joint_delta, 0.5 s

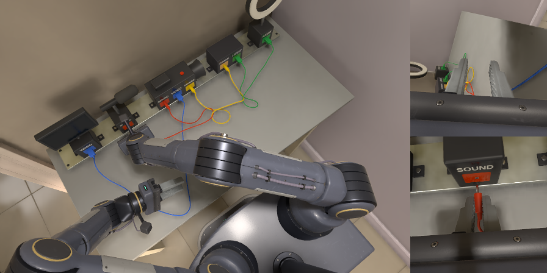R joints -52 81 -27 66 141 -24 78, 611 158 58, 64 1 -77, 0 -100 -1, 10. L joints 24 41 -2 116 46 67 -51, 343 122 132, -12 -94 -32, -25 34 -91, 29. Torso joints 519. Base. Camera 155 119 954, 31 -17 -94, -57 -82 -4

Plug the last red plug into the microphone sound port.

R500498499504499503501490 L498501502502503496500500 B500500500
